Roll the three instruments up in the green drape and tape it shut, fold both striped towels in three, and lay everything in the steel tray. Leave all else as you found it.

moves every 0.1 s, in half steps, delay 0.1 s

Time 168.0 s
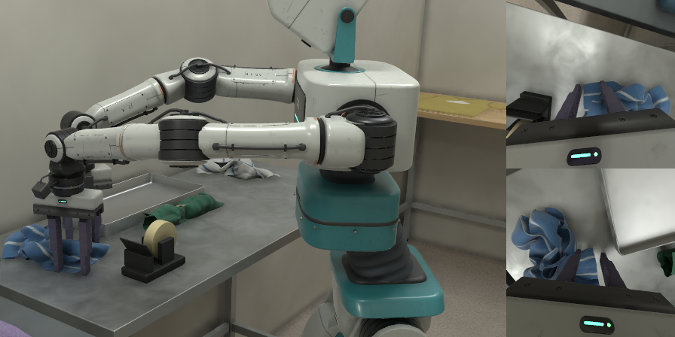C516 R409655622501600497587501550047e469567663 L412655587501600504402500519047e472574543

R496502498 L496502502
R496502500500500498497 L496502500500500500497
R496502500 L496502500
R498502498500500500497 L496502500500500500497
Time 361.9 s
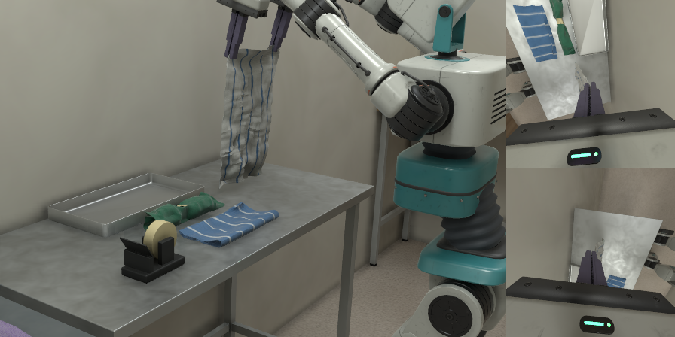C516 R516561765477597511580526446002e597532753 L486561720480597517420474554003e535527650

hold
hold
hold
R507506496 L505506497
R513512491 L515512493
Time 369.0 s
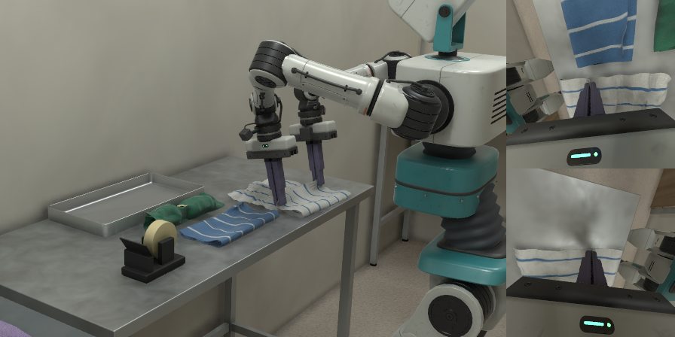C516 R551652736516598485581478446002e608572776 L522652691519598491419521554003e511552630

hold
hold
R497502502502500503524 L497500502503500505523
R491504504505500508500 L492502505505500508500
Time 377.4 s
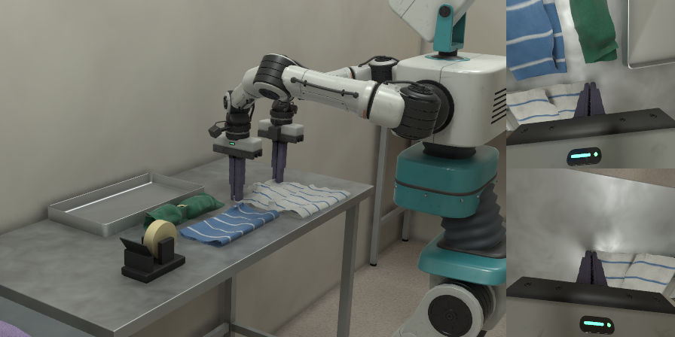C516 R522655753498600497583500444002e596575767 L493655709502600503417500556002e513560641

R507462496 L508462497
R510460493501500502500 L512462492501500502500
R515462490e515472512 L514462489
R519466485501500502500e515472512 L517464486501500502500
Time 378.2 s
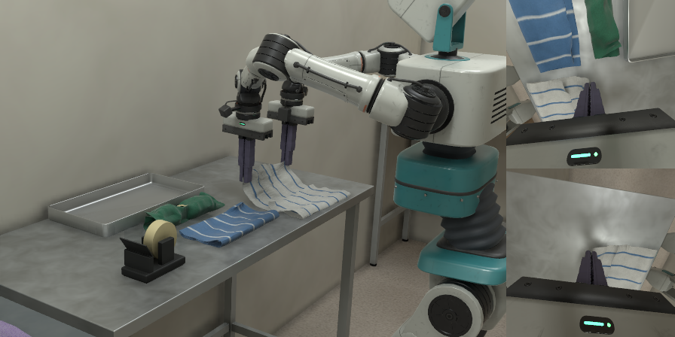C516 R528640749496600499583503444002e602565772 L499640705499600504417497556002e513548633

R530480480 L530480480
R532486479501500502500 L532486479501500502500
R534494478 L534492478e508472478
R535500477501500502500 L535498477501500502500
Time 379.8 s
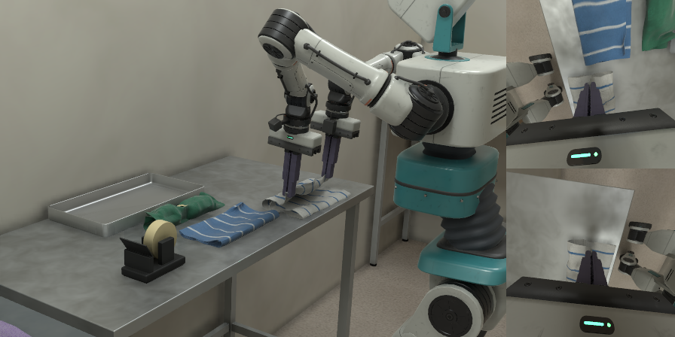C516 R556645730491600502583508445002e616565780 L527645687495600508417491555002e516535622

R510514493499500498500e507560503 L510514493499500498500e499504506
R505508497e506536501 L505508497e499502506
hold
hold
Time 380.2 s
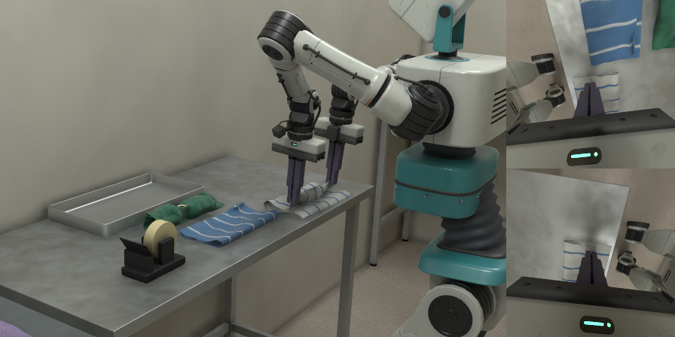C516 R558648729492600501583507445002e617576781 L529648686496600507417493555002e515536623

hold
R503506498499500498500 L503506498499500498500
R508512495497500495500 L505512497497500495500
R510514493496500493500 L505516497496500493500
R508514495497500495500 L505514497497500495500
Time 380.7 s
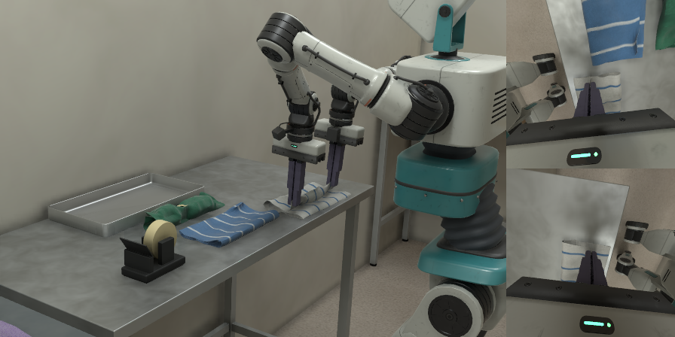C516 R559649728494600500583505445002e617577781 L530649685498600505417495555002e515538623

hold
hold
L500500500
hold
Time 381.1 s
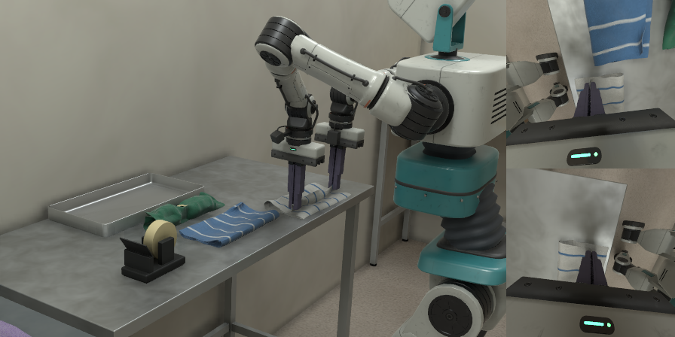C516 R560651728496600498583502444002e617578781 L531651685500600504417498555002e514539624

R500500500499500498524 L500500500500500500524
R503502498498500497500 L503500498498500497500
R507502496497500495500 L507500496497500495500
R508500495497500495500 L508500495497500495500
R508500495497500495500 L508502495496500493500
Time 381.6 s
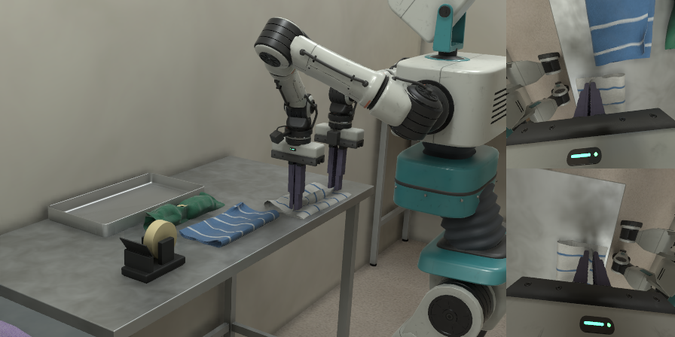C516 R561651727499600497583499444021e617578781 L531651684502600503417500555010e514540624

R510502493496500493500 L508502495496500493500
R509502492496500493500 L508502495497500495500
R509502492497500495500 L510504493497500495500
R510504493498500497500 L512504492497500495500
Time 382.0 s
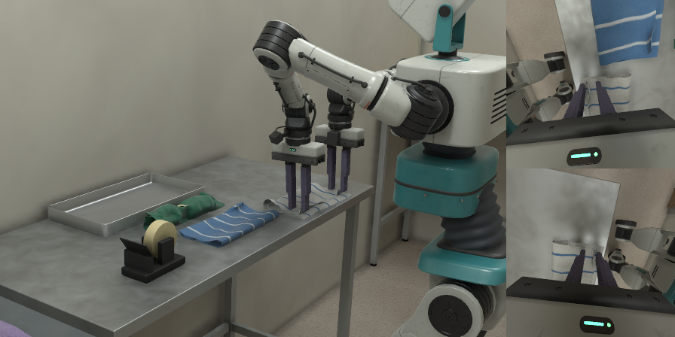C516 R563652726503600494583494445026e616578780 L533652683507600500417506555026e513542624

R512504492498500497500 L513502491497500495500
R513502491497500495500 L515502490
R515502490 L515502490498500497500
R515502490498500497500 L512502490498500497500
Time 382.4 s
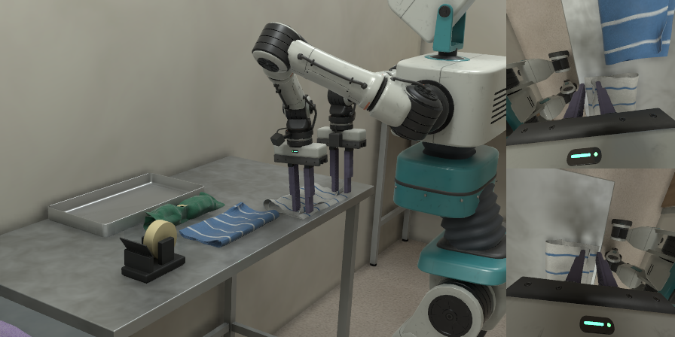C516 R565652724506600492583491445026e616579780 L536652682510599498417509555026e513542624

R515500490497500495500 L514502489498500497500
R515500490497500495500 L515500490497500495500
R513492491498500497500 L512492492
R508480495 L508480495498500497500
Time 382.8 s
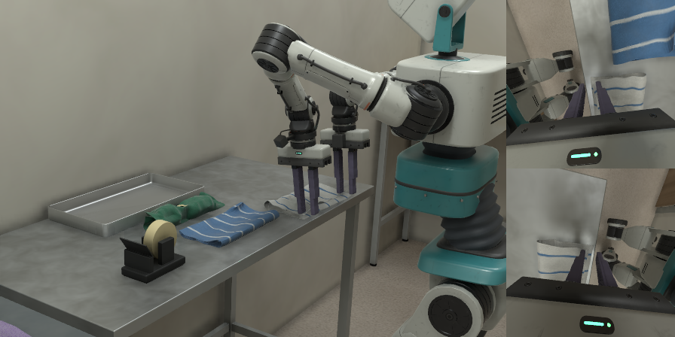C516 R569652722509599490582487445026e617580780 L539653679513599496418513555026e513543623

R505474497499500498500 L505474497
R503476498 L502476499
R502480499499500498500 L502480499
R500484500 L502484499499500498500
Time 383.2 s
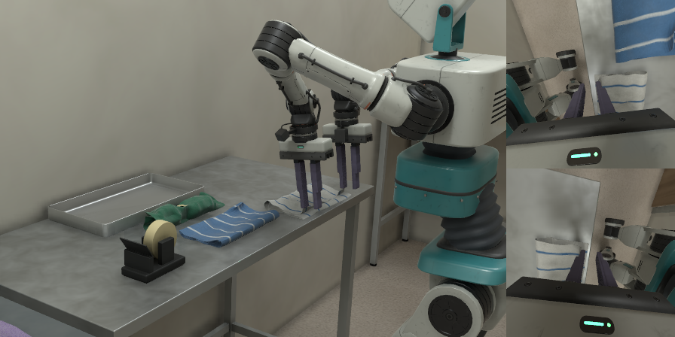C516 R571648721511599489582485445026e617578781 L541648678514599495418515555026e513541621

L500490500
R500498500
hold
hold
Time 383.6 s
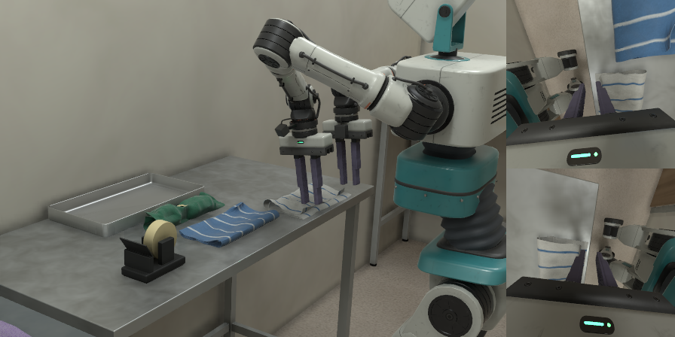C516 R571645721511599489582485445026e617577781 L541645678515599494418516555026e513540620

B498500500
B489500500
B475500500
B460500500
B450500500
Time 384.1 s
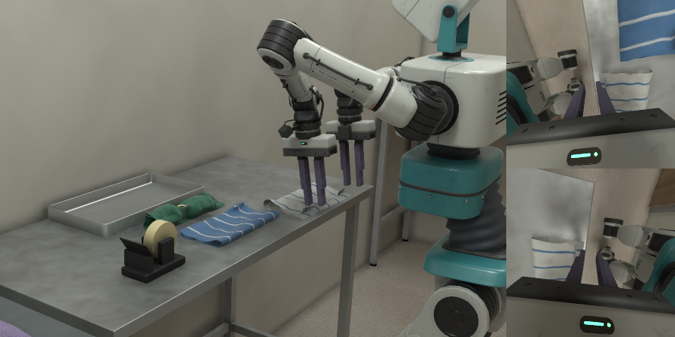C516 R575646718511599489582484445026e621577778 L545646676515599494418516555026e517540617

B445500500
B446500501
B452500501
B462500500
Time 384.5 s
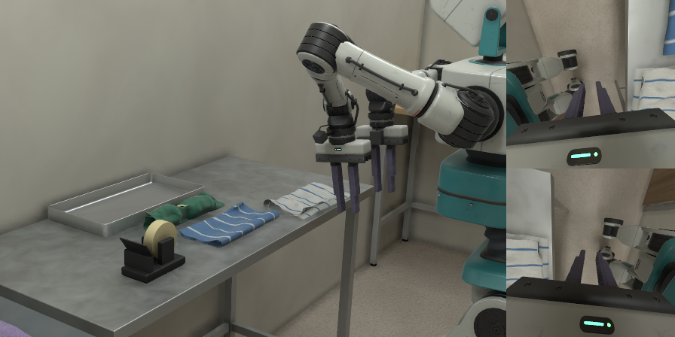C516 R595645705511599489582485445026e641577765 L565645662515599494418516555026e537540605

B476500500
hold
hold
hold
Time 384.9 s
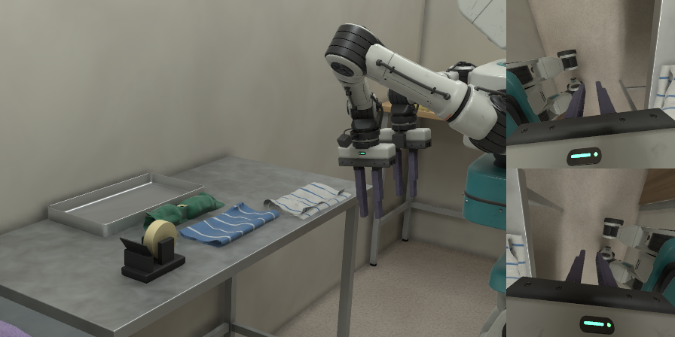C516 R605645698511599489582485445026e651577759 L575645656515599494418515555026e547540598

hold
hold
hold
hold
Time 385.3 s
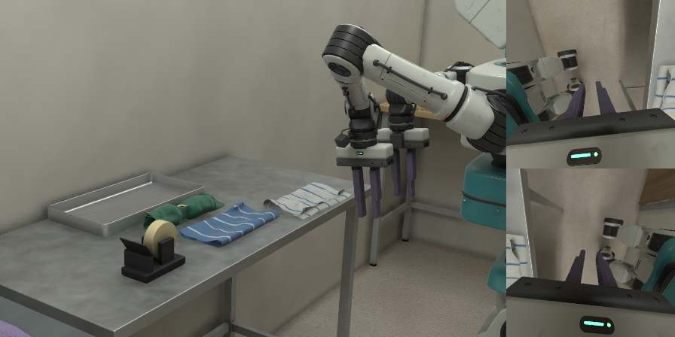C516 R604645699511599489582485445026e650577759 L574645656515599494418516555026e547540598

Le491520494
Le479548482
Le475562476
L500500500e478568476
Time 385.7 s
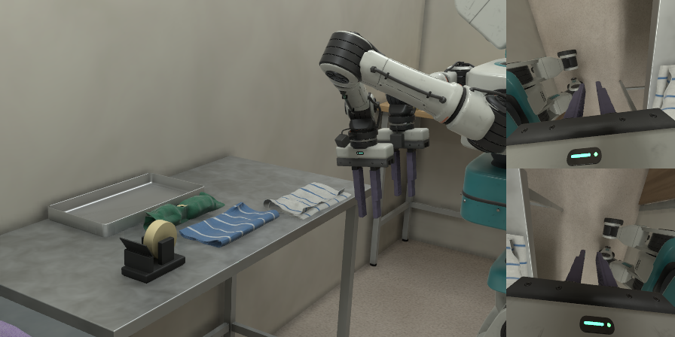C516 R604645699511599489582485445026e650577759 L574645656515599494418516555026e544545596

Le480572477
Le484572479
Le490574488
Le494572490
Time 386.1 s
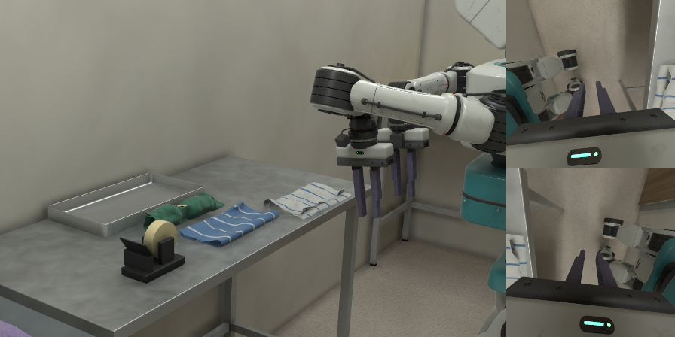C516 R604645699511599489582485445026e650577759 L574645656515599494418516555026e540560591

Re500498500 Le497572492
Le502574496
Le505570497
Le509572499
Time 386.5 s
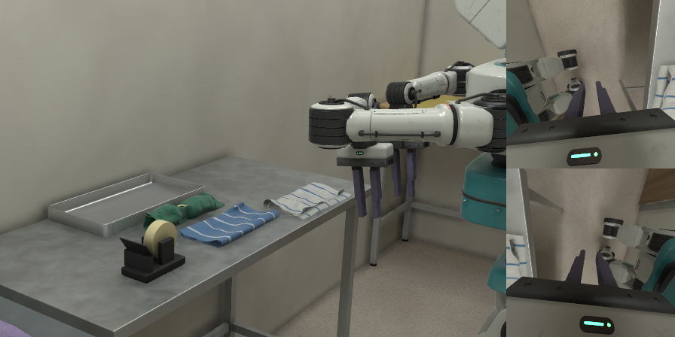C516 R604645699511599489582485445026e650576759 L574645656515599494418516554026e539577589

Le514574503
Le518574505
Le521570510
Le525570513
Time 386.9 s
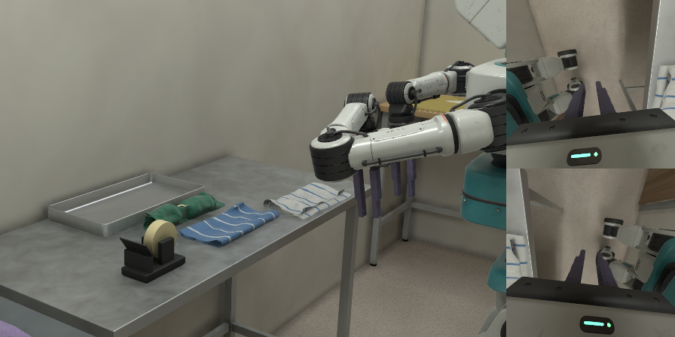C516 R604645699511599489582485445026e650576759 L574645656515599494418516554026e542593590

Le526562514
Re504530500
Re504556495 Le505510504
Re505562492
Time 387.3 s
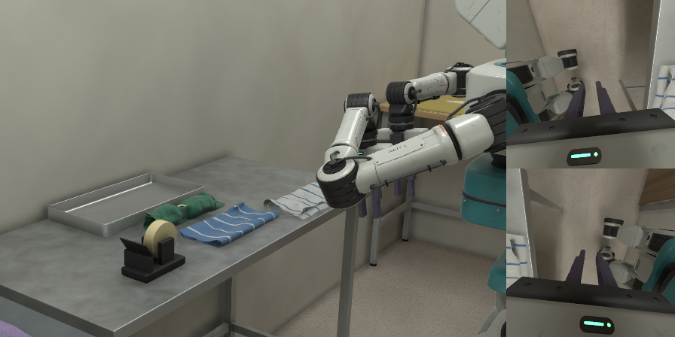C516 R604645699511599489582485445026e650579759 L574645656515599494418516554026e547605592

Re501560487
Re499556484
Re500558481
R500500500500500500540e500558478 L498500501500500500540
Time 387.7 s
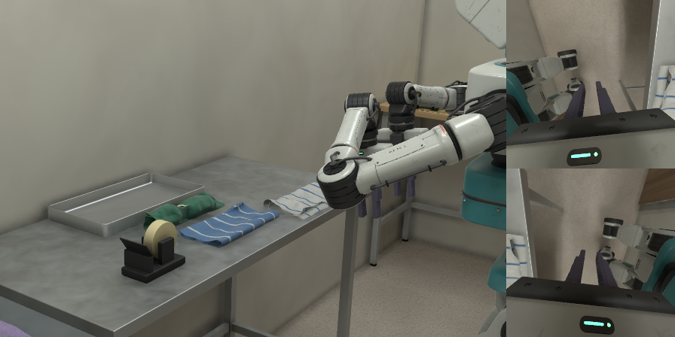C516 R604645699511599489582484445026e651592757 L574645656515599494418516554026e547605592

R496500500502500506540e505544485 L498500504505500504540
R491500504503500512540e511524495 L496498505512502507540
R485498507504498521540e519508504 L491498508518502510540
R479498509504498528540e530504509 L484500513524500515540
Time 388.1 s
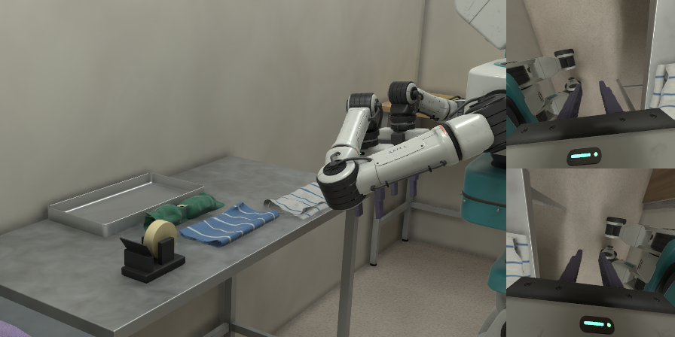C516 R603645699507599489583489445051e652602754 L574645657512599498418511556053e547605590

R475500509505500530540 L482500516525500517540
R473500510505500530540 L480498517527502516540
R472498511504498533533 L479498519527502516533
R470496512504498533500 L477498520527500516500
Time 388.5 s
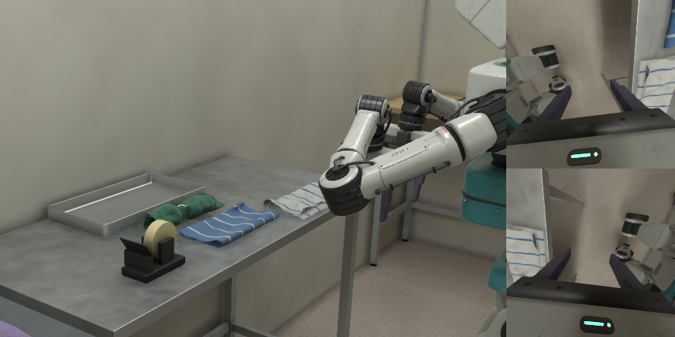C516 R598645702484599493583509446106e659603756 L570645660500598517418490556106e547606582

R468498513505498530500 L475496521528502518500
R466498514505498530500 L474498522528504518500
R465502513505496530500 L473502525525504517500
R464508514506494532500 L471506528525506517500
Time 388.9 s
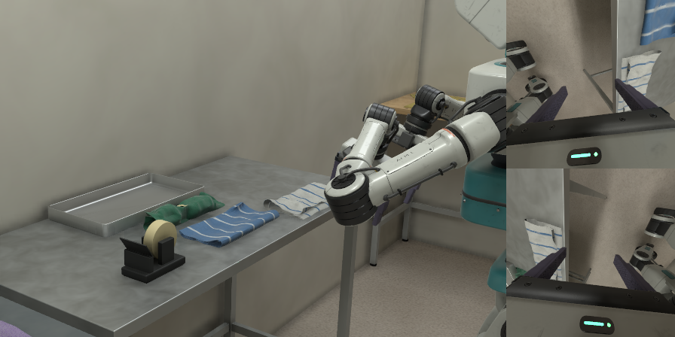C516 R591644704461592497579532448118e668604758 L564645665488592538422468553118e550607572

R459514517506494532500 L467512533525506517500
R457516518505494530500 L465518534525506517500
R458520520505494530500 L463522535526508519500
R457524518506492532500 L463524535528508518500
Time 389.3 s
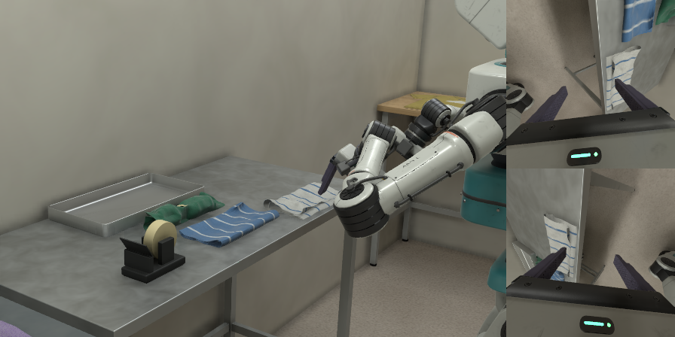C516 R582647708441581498572552453118e677607757 L557647672479581555430448549118e554610564

R455526519506492532500e544530483 L461524535527506516500
R455526519507492529500e539538475 L462526537525506517500e532530479
R461526520507494526500e532540472 L466528532522508516500e538538485
R465526516505494523500e531548463 L470528527519508514500e538538492
